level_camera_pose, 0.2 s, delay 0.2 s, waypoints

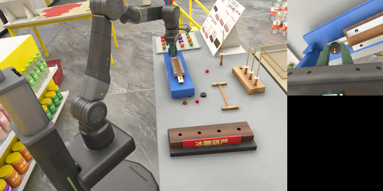R 87 569 1117, 0 100 6, -34 5 -94, 25. Base. Camera 664, -9 60 79, 99 15 0
R522642529500600506466505406025 B500500500

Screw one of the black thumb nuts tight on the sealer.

R522642529500600507463506407035
